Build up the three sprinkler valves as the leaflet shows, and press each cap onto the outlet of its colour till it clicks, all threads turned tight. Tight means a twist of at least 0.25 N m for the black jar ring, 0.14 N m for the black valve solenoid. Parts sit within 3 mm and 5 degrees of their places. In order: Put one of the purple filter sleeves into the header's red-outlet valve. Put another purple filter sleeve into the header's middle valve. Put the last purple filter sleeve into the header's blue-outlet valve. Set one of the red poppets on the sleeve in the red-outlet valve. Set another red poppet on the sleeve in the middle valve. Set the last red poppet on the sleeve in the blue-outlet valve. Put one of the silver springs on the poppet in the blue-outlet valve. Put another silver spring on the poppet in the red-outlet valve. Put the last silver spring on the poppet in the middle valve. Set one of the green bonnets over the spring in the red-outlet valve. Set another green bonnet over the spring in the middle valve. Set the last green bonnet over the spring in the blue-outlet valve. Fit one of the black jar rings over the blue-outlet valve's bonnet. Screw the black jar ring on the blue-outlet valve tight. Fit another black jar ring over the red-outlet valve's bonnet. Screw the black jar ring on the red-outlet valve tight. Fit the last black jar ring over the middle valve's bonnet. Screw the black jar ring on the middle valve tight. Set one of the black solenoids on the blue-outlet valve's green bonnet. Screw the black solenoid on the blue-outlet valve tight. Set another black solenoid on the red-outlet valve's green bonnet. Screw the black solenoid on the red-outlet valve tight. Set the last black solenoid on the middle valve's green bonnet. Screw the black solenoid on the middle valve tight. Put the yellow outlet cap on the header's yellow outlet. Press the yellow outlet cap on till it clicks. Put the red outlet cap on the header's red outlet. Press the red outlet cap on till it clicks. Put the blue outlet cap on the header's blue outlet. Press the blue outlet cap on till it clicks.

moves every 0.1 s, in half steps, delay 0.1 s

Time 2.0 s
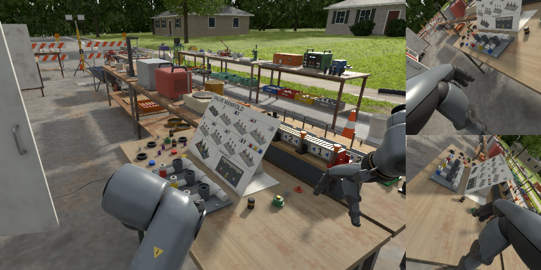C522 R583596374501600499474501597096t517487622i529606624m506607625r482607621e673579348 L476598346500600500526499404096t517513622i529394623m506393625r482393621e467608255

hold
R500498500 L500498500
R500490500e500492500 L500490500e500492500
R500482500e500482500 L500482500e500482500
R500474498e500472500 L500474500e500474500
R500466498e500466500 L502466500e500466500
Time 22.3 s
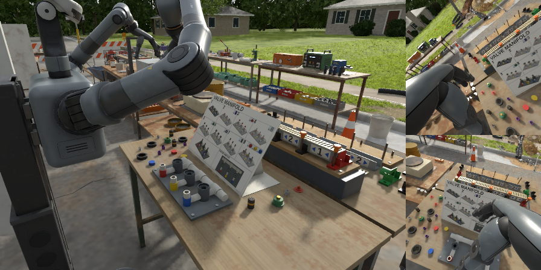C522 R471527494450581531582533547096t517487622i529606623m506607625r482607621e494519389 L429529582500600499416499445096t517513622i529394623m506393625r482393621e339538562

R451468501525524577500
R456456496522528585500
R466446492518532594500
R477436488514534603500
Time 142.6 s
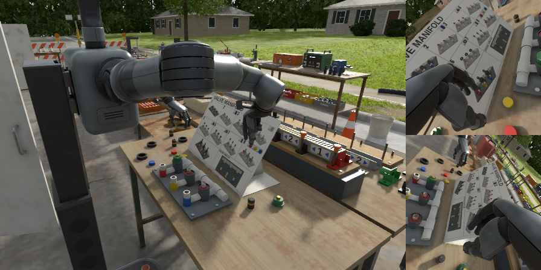C522 R541587454499600500489500599025t517526624i525567624m506567625r487540566e495514363 L468618576501600499401501515050t517487623i527420625m506420625r487460567e365586552

L528476605502472502500
L532476602502472500500
L536476601502472500500
L541474600502474500500
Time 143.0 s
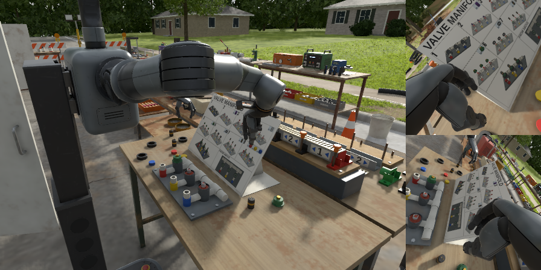C522 R541587454499600500489500599025t517526624i525567624m506567625r487540566e495514363 L474613600500600499400500494050t517487623i527420625m506420625r487460567e376583560

L547476597502476500500
L551476594502476500500
L554476591502476500500
L558478589502476500500
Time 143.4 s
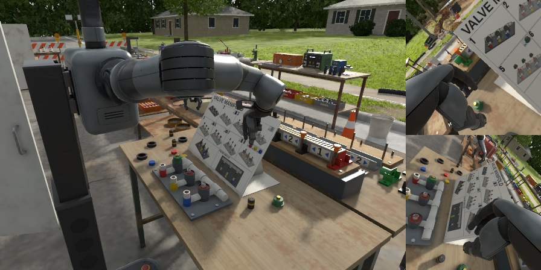C522 R541587454499600500489500599025t517526624i525567624m506567625r487540566e495514363 L485607621500600499403499475050t517487623i527420625m506420625r487460567e393576568

L559480582502480500500
L557482575502482500500
L550494560502484500500
L538506542502486500500
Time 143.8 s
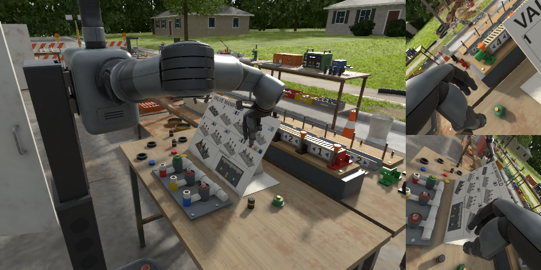C522 R541587454499600500489500599025t517526624i525567624m506567625r487540566e495514363 L497603639500600499408499461050t517487623i527420625m506420625r487460567e412565572

L521508523
hold
hold
hold
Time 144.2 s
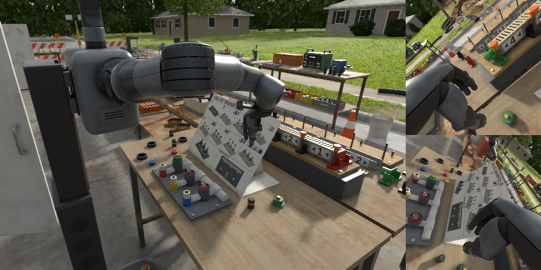C522 R541587454499600500489500599025t517526624i525567624m506567625r487540566e495514363 L501604643500600499410499456050t517487623i527420625m506420625r487460567e416563572

hold
R500506500e500506500 L500506500e500510498
R500518500e500518500 L500518500e500520498
R500530500e500530500 L500530500e500532500
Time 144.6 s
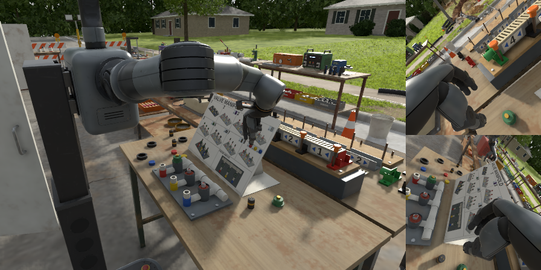C522 R541588454499600500489500599025t517526624i525567624m506567625r487540566e495516363 L501606643500600500410500456050t517487623i527420625m506420625r487460567e416565572

R500540500e500542500 L500540500e500540500
R500550500e502548500 L500550500e500544498
R500552500e502548500 L500552500e502544498
R500546500e502546500 L500548500e502544498
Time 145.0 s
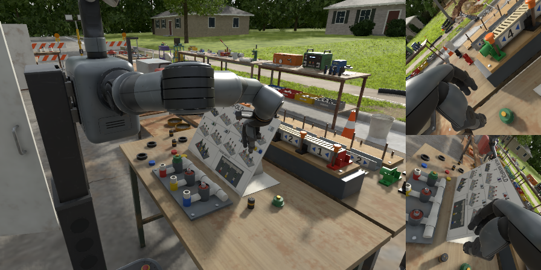C522 R541598454499600500489500599025t517526624i525567624m506567625r487540566e496526363 L501615643500600500410499457050t517487623i527420625m506420625r487460567e416574572

R500542500e500544500 L500542500e500542500
R500540500e500542500 L500540500e498542500
R500540500e500540500 L500538500e500542500
R500540500e500540500 L500538500e500542500
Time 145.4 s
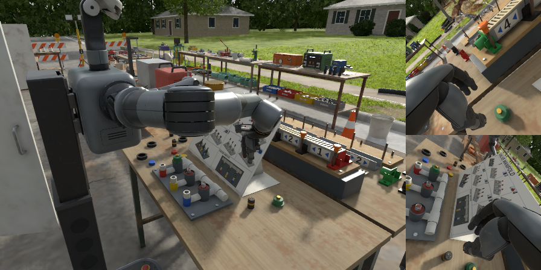C522 R541608454499600500489500599025t517526624i525567624m506567625r487540566e496536363 L501625643500600500410500456050t517487623i527420625m506420625r487460567e416584571

R500542500e500542500 L500542500e500542500
R500542500e500544500 L500544500e500542500
R498542500e500542500 L500542500e500542500
R498540500e500540500 L500540500e500542500
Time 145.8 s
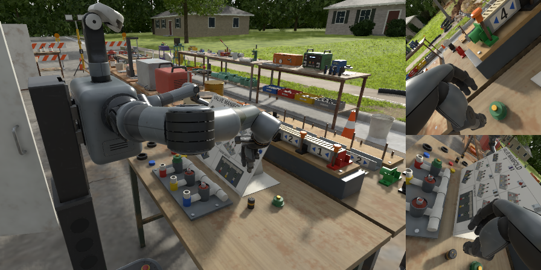C522 R542617454499600500489500599025t517526624i525567624m506567625r487540566e496545363 L501635643500600500410500457050t517487623i527420625m506420625r487460567e416593572

R500540500e500542500 L500540500e500542500
R500536500e498538500 L500536500e498542500
R500528500e498530500 L500526500e498538502
R500514500e498516500 L500514500
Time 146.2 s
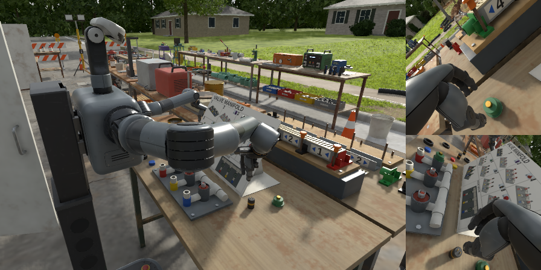C522 R541626454499600500489500599025t517526624i525567624m506567625r487540566e495554363 L501643643500600500410500456050t517487623i527420625m506420625r487460567e416602572

Re500504500
hold
hold
hold
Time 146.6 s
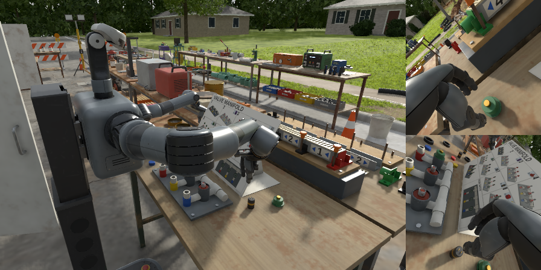C522 R541626454499600500489500599025t517526624i525567624m506567625r487540566e495554363 L501644643500600500410500456050t517487623i527420625m506420625r487460567e416603572

hold
L505518493
L512536488
L510548490
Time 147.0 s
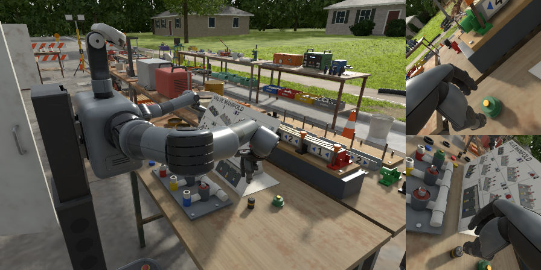C522 R541626454499600500489500599025t517526624i525567624m506567625r487540566e495554363 L501646643500600500410500457050t517487623i527420625m506420625r487460567e416603571

L505550495
L502544500
L500534500
L500518500
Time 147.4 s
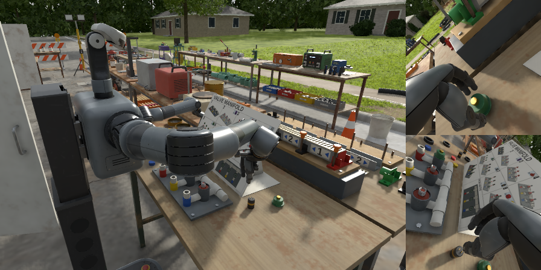C522 R541626454499600500489500599025t517526624i525567624m506567625r487540566e495554363 L503657641499600500410499457050t517487623i527420625m506420625r487460567e419606569

hold
hold
Lt500497500i500503500m500503500
L498500500t500495500i500505500m500505500
Lt500495500m500505500
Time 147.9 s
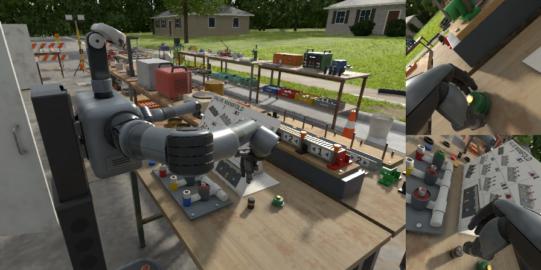C522 R541626454499600500489500599025t517526624i525567624m506567625r487540566e495554363 L503658641500600500410500457048t517486623i526421625m506421625r487460567e419606569

Lt500496500i499505500m500505500
Lt500496500i499506500m500505500
Lt500496500i499506500m500505500
Lt500496500i499506500m500505500
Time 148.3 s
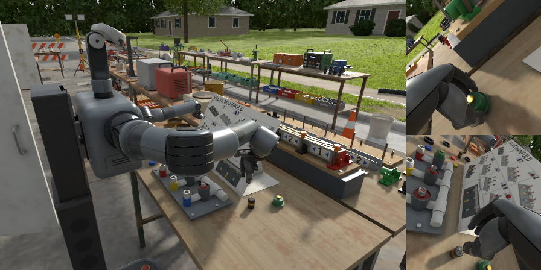C522 R541626454499600500489500599025t517526624i525567624m506567625r487540566e495554363 L503658641500600500410500457036t517480624i526428625m506428625r487460567e419606569

Lt500501500i500501500m500505500
Lt501496499i500502499m500501499
Lt501491499i500504499m500502499r500500497
L500498500t501488498i500505499m500502499
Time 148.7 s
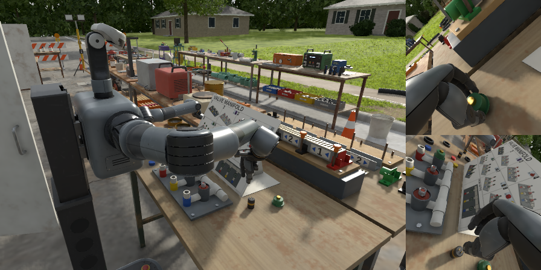C522 R541626454499600500489500599025t517526624i525567624m506567625r487540566e495554363 L503658641500600500410500457034t517481624i526430625m506430625r487460567e419606569

L500484500m500504499r500500497
L500470500t500489498i499507498m500506498r500500497
L500466498r500500497
L500468498r500500497
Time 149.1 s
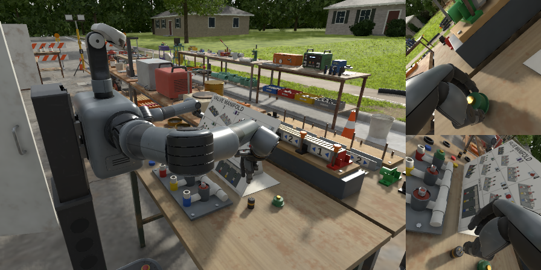C522 R541627454499600500489500599025t517526624i525567624m506567625r487540566e495554363 L503654642500600500410500457032t517479623i526431625m506430625r487460563e418605570

L500480500t501489498r500500497
hold
Lt502488498r500499497
hold
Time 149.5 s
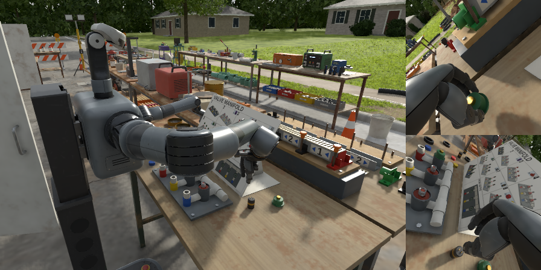C522 R541626454499600500489500599025t517526624i525567624m506567625r487540566e495554363 L503651641500600500410500456032t516479623i526431624m506430624r487460559e418605570

B499500500
Lt501488498r500499499 B491500500
B476500500
B461500500
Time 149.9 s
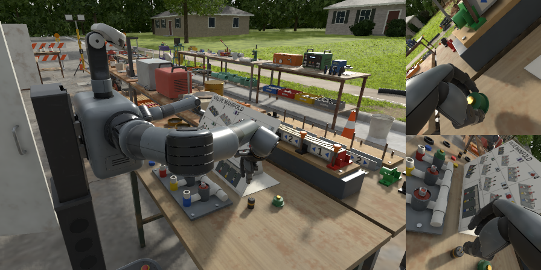C522 R540627453499600499489500599025t517526624i525567624m506567625r487540566e491554360 L501652640499600500410499457032t517479623i526431624m506430624r487458557e414605568

B454500499
B455500499
B464500499
B480500500
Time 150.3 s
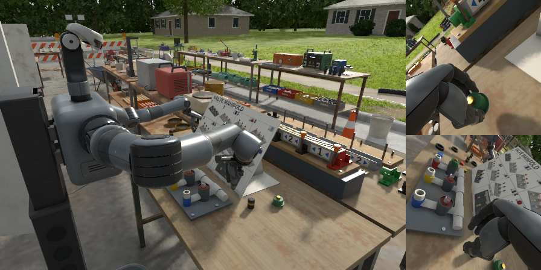C522 R524626442500600500489500599025t517526624i525567624m506567625r487540566e479554352 L485650630500600500410500457032t517479623i526431624m506430624r487458557e401605559

hold
hold
hold
hold
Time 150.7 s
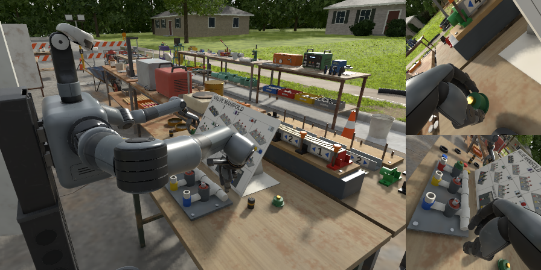C522 R521627440499600500489500599025t517526624i525567624m506567625r487540566e474554349 L483651628499600500410499457032t517479623i526431624m506430624r487458557e397605557

hold
hold
hold
hold
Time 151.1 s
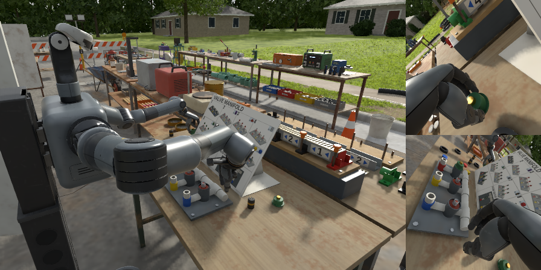C522 R520626440499600500489500599025t517526624i525567624m506567625r487540566e474554349 L482650628500600500410500457032t517479623i526431624m506430624r487458557e397605557

hold
hold
L494476491500504500500
L488456480500508500500
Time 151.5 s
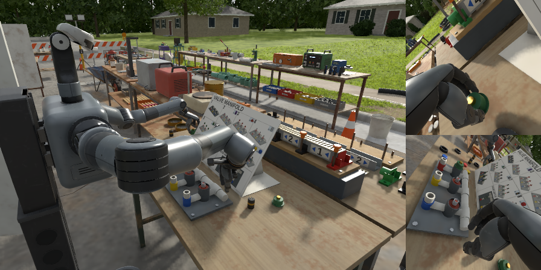C522 R520626440499600500489500599025t517526624i525567624m506567625r487540566e474554349 L482650627500600500410499457032t517479623i526431624m506430624r487458557e396605557

L475450454500512500500
L462454430500514500500
L451464414500514500500
L451476405498516500500
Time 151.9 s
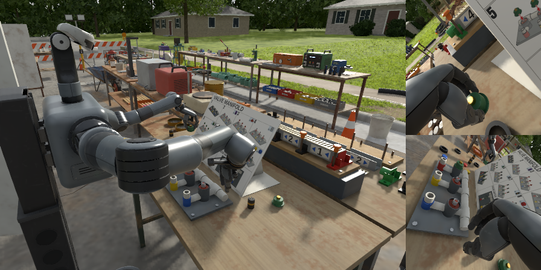C522 R521627440499600500489500599025t517526624i525567624m506567625r487540566e474554349 L476640616500600501406500465032t517479623i526431624m506430624r487458557e382612556

L461484402498516502500
L472486397498518502500
L482486394498518500500
L492486392498520500500
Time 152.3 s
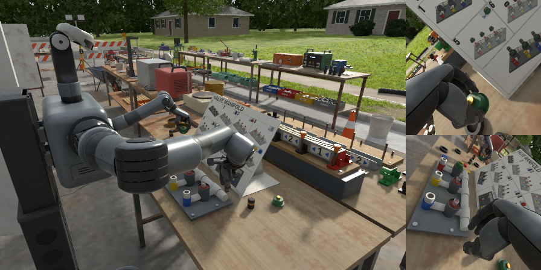C522 R521627440499600500489500599025t517526624i525567624m506567625r487540566e474554349 L468636594500600501403500478032t517479623i526431624m506430624r487458557e369619552

L499488390498520500500
L504488391498520502500
L506486391498522502500
L508488391498522500500
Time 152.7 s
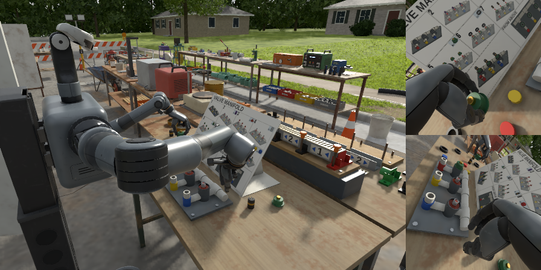C522 R521626440499600500489500599025t517526624i525567624m506567625r487540566e474554349 L468633570499600501400499493032t517479623i526431624m506430624r487458557e367623548

L510488392498520500500
L514486391498520500500
L516484393500522500500
L517486395500520500500
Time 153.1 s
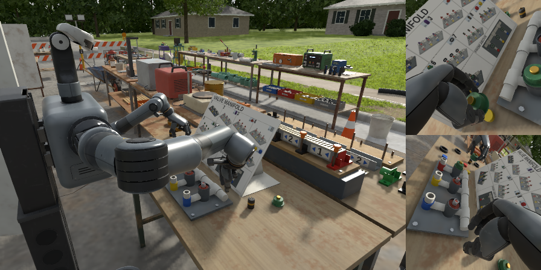C522 R520626440499600500489500599025t517526624i525567624m506567625r487540566e474554349 L470630549499600500400499506032t517479623i526431624m506430624r487458557e369624547

L519486395498520500500
L521486394498520500500
L523486396500518500500e552506484
L525486395500518500500
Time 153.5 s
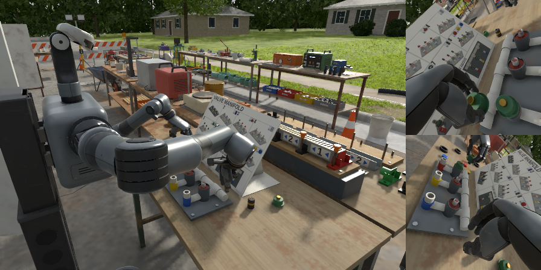C522 R521626440499600500489500599025t517526624i525567624m506567625r487540566e474554349 L475626522499600501403499523032t517479623i526431624m506430624r487458557e380625544

L527488395498516500500
L528494399498516500500
L526508414498516498500
L521524429498514498500
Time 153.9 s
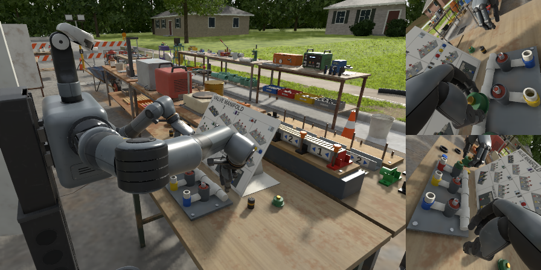C522 R521627440499600500489500599025t517526624i525567624m506567625r487540566e474554349 L481625499499600500407499536032t517479623i526431624m506430624r487458557e392625540

L512536457500510500500
L505538483500510500500
L501524496
hold
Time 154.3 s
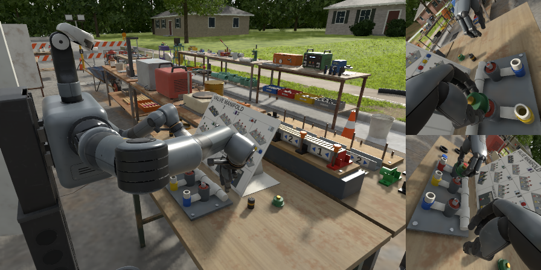C522 R521627440499600500489500599025t517526624i525567624m506567625r487540566e474554349 L483632491499600500410499543032t517479623i526431624m506430624r487458557e393626538

hold
hold
L504508499
L506516501500500498500
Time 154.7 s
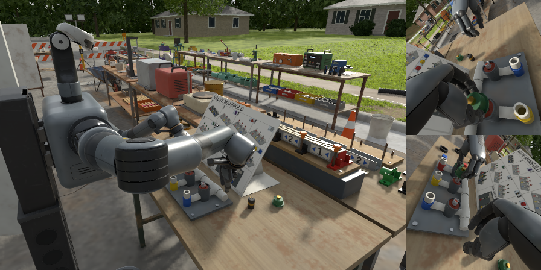C522 R521627440499600500489500599025t517526624i525567624m506567625r487540566e474554349 L484633491499600500410499543032t517479623i526431624m506430624r487458557e392627538

L504516501
L500514500
L500520500
L500526500
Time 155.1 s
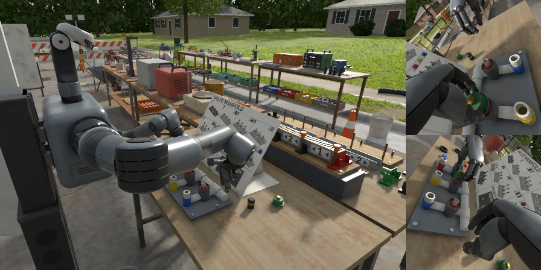C522 R521627440499600500489500599025t517526624i525567624m506567625r487540566e474554349 L484637491500600500410500543032t517479623i526431624m506430624r487458557e391628537

L500524500
L500518500
L498510500
hold
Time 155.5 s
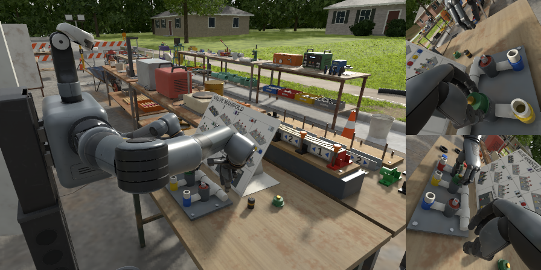C522 R521627440499600500489500599025t517526624i525567624m506567625r487540566e474554349 L484641491500600500410500543032t517479623i526431624m506430624r487458557e389628537

hold
L500500500
R502498502t500498500i500502500m500502500 Lt500491499i500505500m500505499
R517492505500508500500t500492499i501508500m500508499 L500500500498498500500t500497500i500502500m500502500
R535488512500516500500t500487499i501512500m500512499 Lt500501500i500499500m500499500
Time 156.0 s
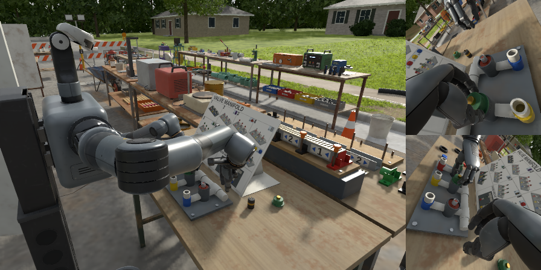C522 R522626440499600500491500600029t517524624i526570625m506570625r487540566e475555349 L484641491500600499410500543033t516479624i526430625m506430625r487458557e389629537

R559500519500520500500t500489500m500510500 Lt500501500m500499500
R580518525500524500500 Lt500502500i500498500m500498500
R589530530500526500500 L502500500500498500500t500502500i500498500m500498500
R591532529500528500500 Lt501505500i501494500m500494500r500501502
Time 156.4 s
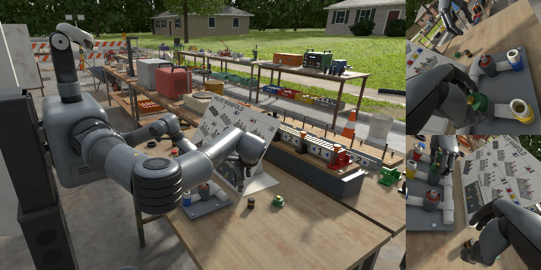C522 R538629445498600500508500600050t517513624i527580624m506580625r487540566e482571354 L484641491500600499409500542037t516481624i526428625m506428625r487458557e389629537

R592532531500530498500 L498500500r500501505
R592530531500532498500 Lt501502500r500501505
R591530529500532498500 L500500500500498500500r500501506
R591530527500530498500 L500496500t500499500r500501505
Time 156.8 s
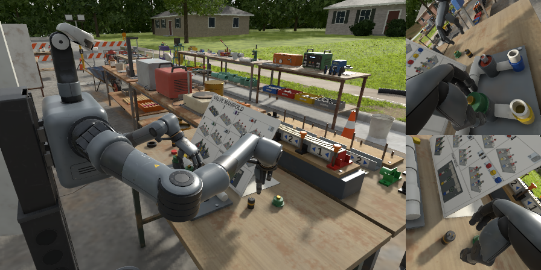C522 R558635452498600500531501595050t517513624i527580624m506580625r487540566e491583366 L484641491500600499409500541046t517485624i526423625m506423625r487459562e389629537

R580528525500528498500 L500478500500502500500
R567526522499526496500 L497458505500506500500r500500502
R550526515499522496500 L484448523r500500501
R532526510502516498500 L471448548500502500500r500500501
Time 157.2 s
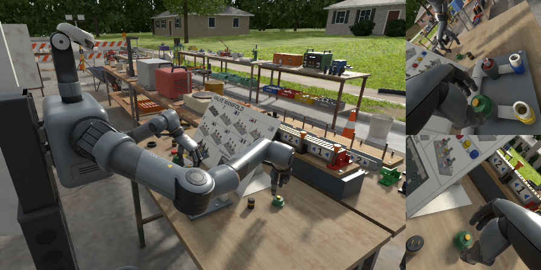C522 R574641457498600499549501587050t517513624i527580624m506580625r487540566e496589378 L483633493500600499410500543045t517484624i526423625m506422625r487460566e390627539

R515516505502510498500 L458458567500502500500e466492525
L452472578500502500500e450496526
Re501494496 L449478583500504500500e444492525
L447478585502504502500e445490523
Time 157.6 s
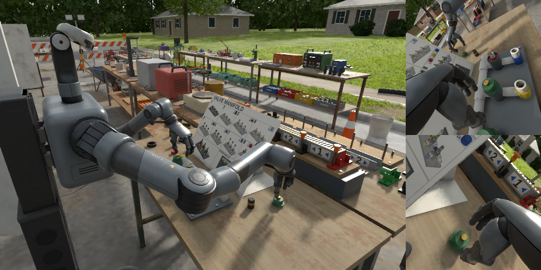C522 R575644458499600500553501585050t517513624i527580624m506580625r487540566e496590380 L473626510501600499411501545045t517484624i526423625m506422625r487460567e380625544

L449478585
L451478585500502502500
L449478585500504502500
L449478585
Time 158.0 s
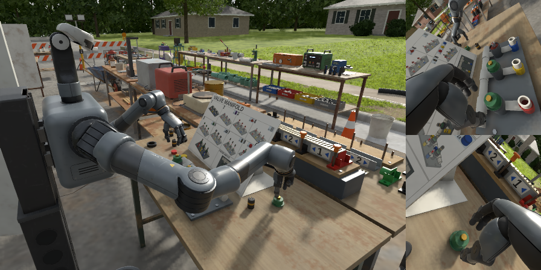C522 R576644458499600500553500585050t517513624i527580624m506580625r487540566e496589380 L462621529500600500412501547045t517484624i526423625m506422625r487460567e368623548

L449478585500504502500
L451478583
L451478583500502502500
L451478583500502502500e459470520
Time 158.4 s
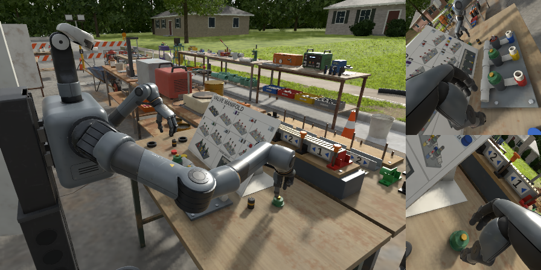C522 R576644458499600500553500585050t517513624i527580624m506580625r487540566e496589380 L452616545500600499413500549045t517484624i526423625m506422625r487460567e362620550

L454480578500504500500e461466520
L457482571e465466519
L466496557500502502500e465466517
L475506541e473478509
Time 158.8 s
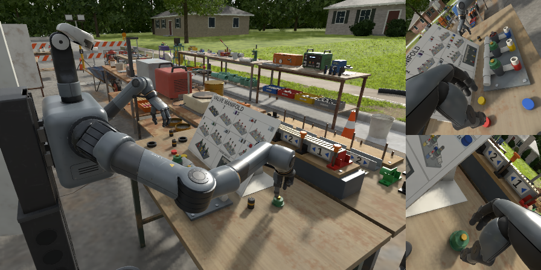C522 R575644458499600500553500585050t517513624i527580624m506580625r487540566e496589380 L441613563500600499414500551045t517484624i526423625m506422625r487460567e352612555

L488506521
hold
hold
hold
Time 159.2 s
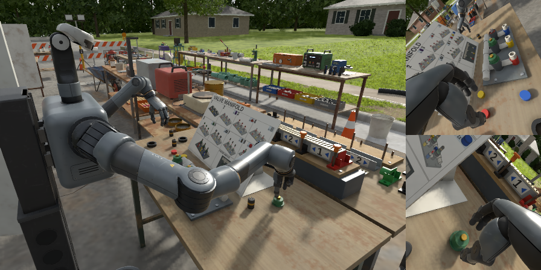C522 R576644458499600500553500585050t517513624i527580624m506580625r487540566e496589380 L440614566499600499414500551045t517484624i526423625m506422625r487460567e350611555

hold
R502518508
R501536516
R501546514
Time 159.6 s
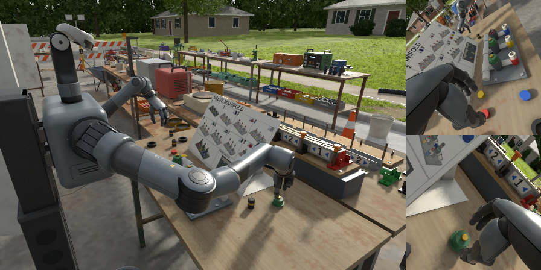C522 R576647459499600500553500585050t517513624i527580624m506580625r487540566e496591382 L440614566499600500414500551045t517484624i526423625m506422625r487460567e350611555

R501546506
R500540500
R498532498
R498518498
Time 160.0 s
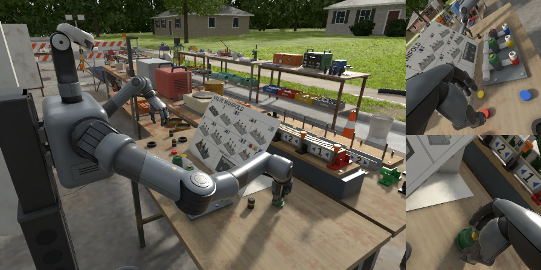C522 R576656460499600500553500585050t517513624i527580624m506580625r487540566e496595384 L440614566499600500414500551045t517484624i526423625m506422625r487460567e350611555

R500506500
hold
hold
Rt500505500i500497500m500497500
Rt500507500i500495500m500495500
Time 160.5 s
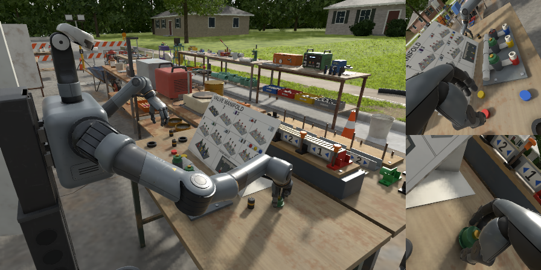C522 R576657460499600500553500585049t517514624i527579624m506579625r487540566e496595384 L440614566499600499414500551045t517484624i526423625m506422625r487460567e350611555

Rt500507500m500495500
Rt500505500i500495500m500495500
Rt500504500i500495500m500495500
Rt500504500i500495500m500495500
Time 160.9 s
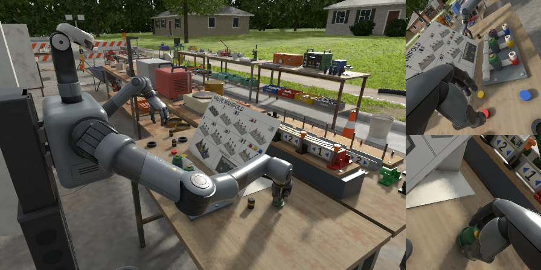C522 R576657460499600500553500585036t517520624i526573625m506574625r487540566e496595384 L440614566499600499414500551045t517484624i526423625m506422625r487460567e350611555

Rt500499500i500496500m500500499
Ri500496500m500500499
Rt500504499i500499500m500497499
Rt501510498i500499499m500495499r500500499
